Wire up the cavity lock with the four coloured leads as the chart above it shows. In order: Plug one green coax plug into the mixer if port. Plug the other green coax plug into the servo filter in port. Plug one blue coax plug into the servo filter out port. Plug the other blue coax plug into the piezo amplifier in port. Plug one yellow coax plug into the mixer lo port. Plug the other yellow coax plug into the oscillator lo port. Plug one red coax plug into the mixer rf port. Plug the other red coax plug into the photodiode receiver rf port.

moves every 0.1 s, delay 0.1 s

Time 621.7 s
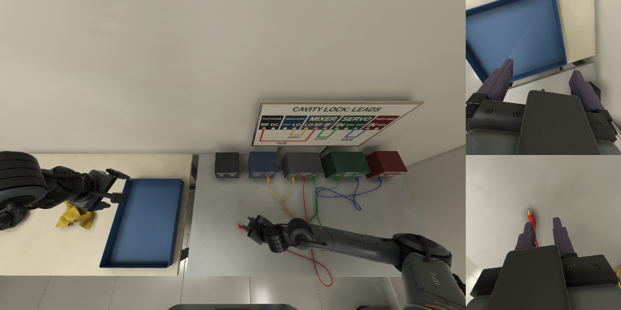C565 R512703256463590524553499585031e617623233 L395639281485597520547489588094e357538220 E500564

R490516490500491500500 L503536511502512512500
R493514492500495501500 L503537512503512512500
L504536511503512512500
R500501500 L504533510503510510500
R500500501 L504527508503507506500
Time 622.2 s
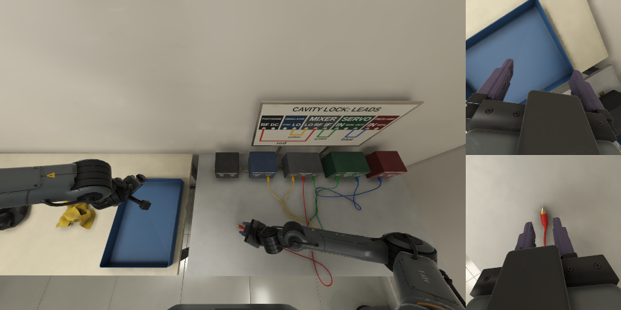C565 R508710251459589519542500591031e613627233 L397659288469590530567498574094e371538251 E500564

L502519505502504504500
L500509503
hold
hold
hold
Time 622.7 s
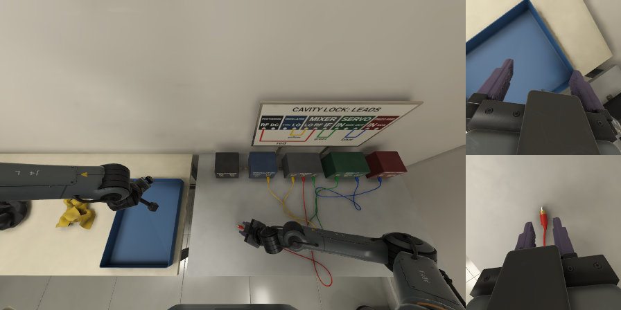C565 R508710252459589519542500591031e613627233 L398666290466588533571500571094e377544261 E500564

R498507501
R495514502e491507505
R494517502e490507505
R495516503500501499500 L500500500
R497514501
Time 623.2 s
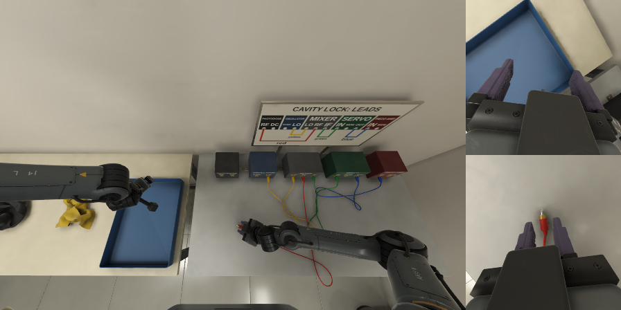C565 R506715253460590519543500590031e611629235 L398666290466588533571500571094e377543261 E500564

R497511501500500500500
R499506501
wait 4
R500500500500500500468
hold
hold
